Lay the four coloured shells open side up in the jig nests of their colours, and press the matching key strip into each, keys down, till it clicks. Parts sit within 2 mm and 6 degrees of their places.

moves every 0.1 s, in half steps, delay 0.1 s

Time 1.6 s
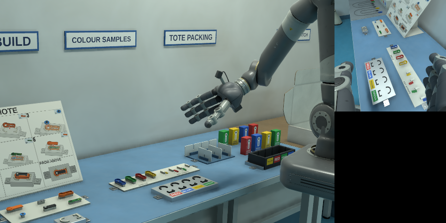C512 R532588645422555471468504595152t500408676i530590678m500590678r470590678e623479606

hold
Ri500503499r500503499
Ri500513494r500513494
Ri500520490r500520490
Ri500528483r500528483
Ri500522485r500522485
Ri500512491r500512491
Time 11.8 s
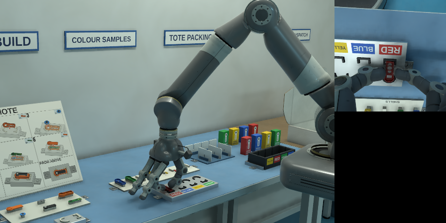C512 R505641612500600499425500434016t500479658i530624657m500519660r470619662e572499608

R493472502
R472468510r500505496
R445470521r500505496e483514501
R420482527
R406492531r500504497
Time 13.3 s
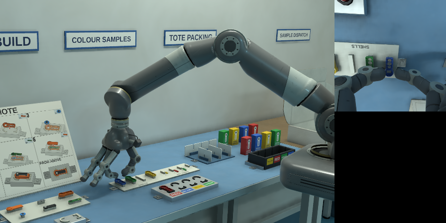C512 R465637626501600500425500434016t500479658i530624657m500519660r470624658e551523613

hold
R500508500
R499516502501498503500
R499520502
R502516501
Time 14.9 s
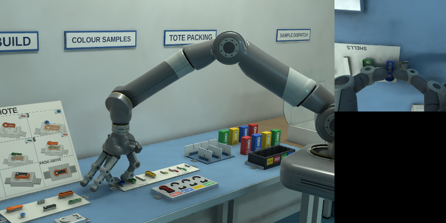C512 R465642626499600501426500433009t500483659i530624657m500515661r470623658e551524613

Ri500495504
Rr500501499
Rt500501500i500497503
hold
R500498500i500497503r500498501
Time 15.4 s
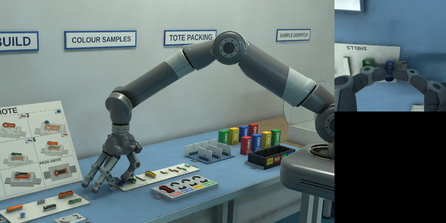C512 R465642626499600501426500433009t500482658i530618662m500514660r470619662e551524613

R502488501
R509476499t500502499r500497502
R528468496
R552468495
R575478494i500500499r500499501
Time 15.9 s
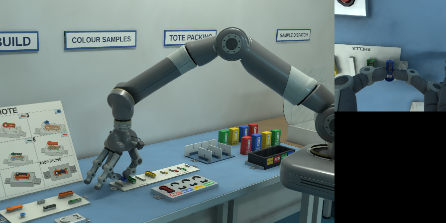C512 R469637626499600501426500433009t500482658i530616664m500514660r470616664e556516613

R590488493m500498499
R597494491
R600498489
R599502491
R595506490
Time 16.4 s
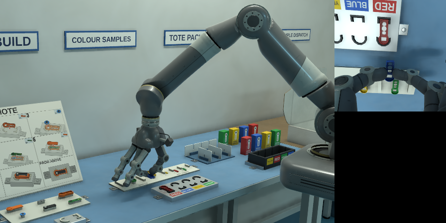C512 R492634624499600501426499433009t500482658i530616664m500515660r470616664e569503612

R585508491
R571510495
R547512496
R526514496
R511510497
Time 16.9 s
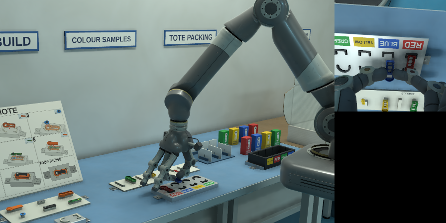C512 R514637621499600501426499433009t500482658i530616663m500515660r470616664e580494610

R504504501
hold
R500500500
hold
R500506500
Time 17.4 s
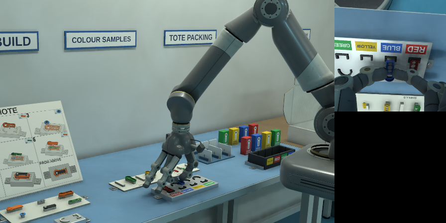C512 R515638621499600501426500433009t500482658i530616663m500515660r470616664e580494610

R500510500498502499500
R500512500
R500510500
R500508500
R500506500i500500501m500499500
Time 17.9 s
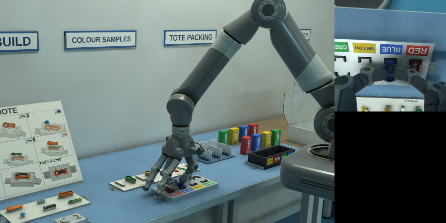C512 R515641621500600500425500434009t500482658i530616663m500515660r470616664e578496611

Rt500501500
Rt500499500i500499500m500501500
Rt500497500i500499500m500502500
Rt500496500m500504500
Rt500497500i500504497r500503498
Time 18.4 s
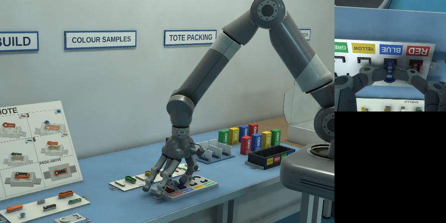C512 R515641621500600500425500434013t500480658i530615664m500516660r470616664e578496611

Rt500499500i500506496r500506495
Ri500507495r500507495
Ri500505496r500505495
Ri500503497r500504497
Ri500502498
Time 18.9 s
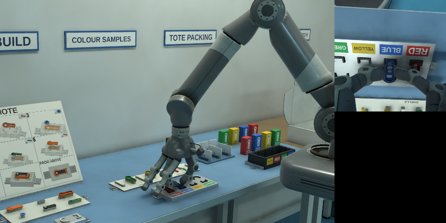C512 R515641621500600500425500434016t500479658i530623659m500518660r470622659e578496611

hold
hold
R499488502
R496474505r500501499
R484468518
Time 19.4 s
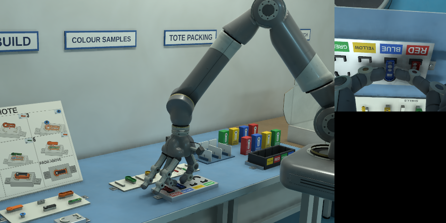C512 R515639621500600500425500434016t500479658i530624657m500518660r470624658e578496611

R468468536497500501500
R452478554497500503500e487514521
R442490566497500503500
R438498571497500503500
R438504571496500505500
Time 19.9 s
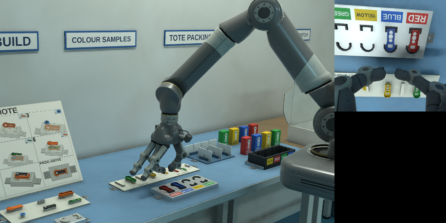C512 R501633636498600497425496434016t500479658i530624657m500518660r470623658e575500618

R445506562496500505500
R455508551
R468514534499500504500
R483516520
R493508508
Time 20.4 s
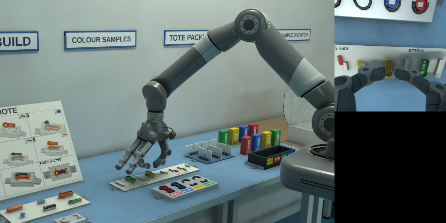C512 R491636648495600495426493434016t500479658i530624657m500519660r470623658e569507626

hold
hold
hold
R500510500
R500518500
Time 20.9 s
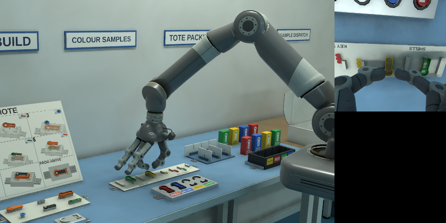C512 R490638649494600495426492434016t500479658i530624657m500519660r470623658e568509627

R500520500
R502516501
R502512501
R500508500
R500504500
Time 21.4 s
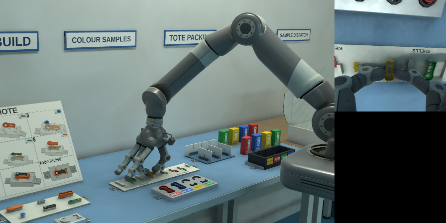C512 R490642649494600495426492434016t500479658i530624657m500519660r470623658e567511628

hold
Rt500504500m500496500
Rt500505500m500495500
Rt500505500m500495500
Rt500504500m500495500
Rt500500499i500499501m500498499r500501499
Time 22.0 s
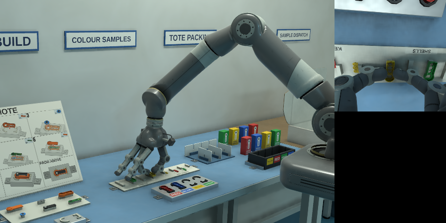C512 R490642649494600495426492434009t500482658i530624657m500515660r470623658e567511628

Ri500496503r500499501
Ri500495504r500498502
Ri500495504r500498502
hold
Ri500497503r500498501
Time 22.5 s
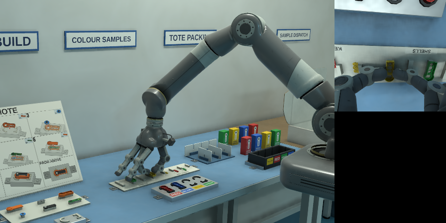C512 R490642649494600495426492434009t500482658i530620661m500514660r470622660e567511628

hold
R500498500i500497502
R500488500
R505474497
R525468487
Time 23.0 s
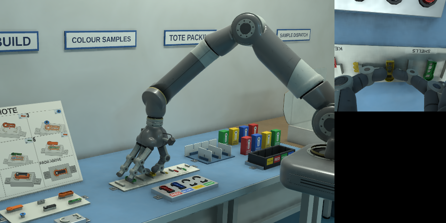C512 R490640649494600495426492434009t500482658i530615664m500514660r470614666e568509627

R548468475
R568478463
R581490456
R586498452
R585502451
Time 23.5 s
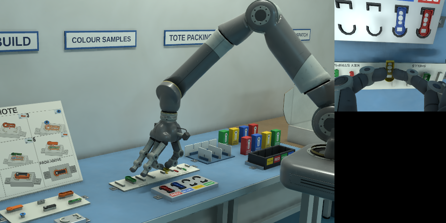C512 R507634640494600495426492434009t500482658i530615664m500514660r470614666e581496621

R576506459
R563510465
R543516478t500501500m500498499r500505496
R525518487
R510512495
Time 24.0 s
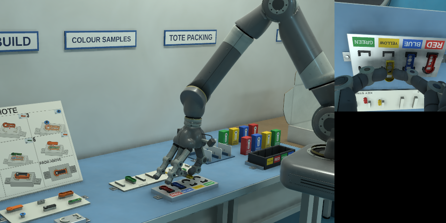C512 R523637630494600495426492434009t500482658i530615664m500514660r470614666e588491617

hold
hold
hold
R500504500
R498510499501500498500
R497512501
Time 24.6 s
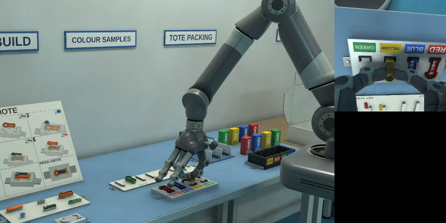C512 R525639630495600495425493434009t500482658i530615664m500514660r470616664e587492617

R500512500
R502508501
R500504500
R500502500m500499500r500501499
Rt500499500m500501500r500501500
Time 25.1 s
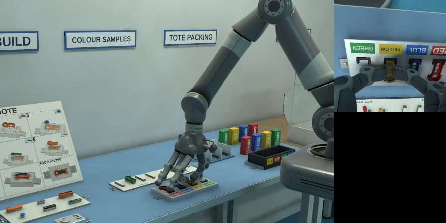C512 R524641630495600495425493434009t500482658i530615664m500514660r470616664e585493618

Rt500497500m500502500
Rt500496500m500504500r500501499
Rt500498500i500503498r500504497
Ri500506495r500506495
Ri500507495r500506495
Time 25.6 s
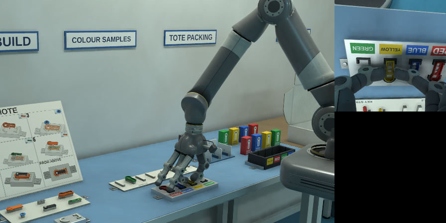C512 R524641630495600495425493434016t500479658i530617663m500518660r470618663e585493618

Ri500506495m500501500r500504496
Ri500504497r500505496
hold
hold
R498486499r500504496
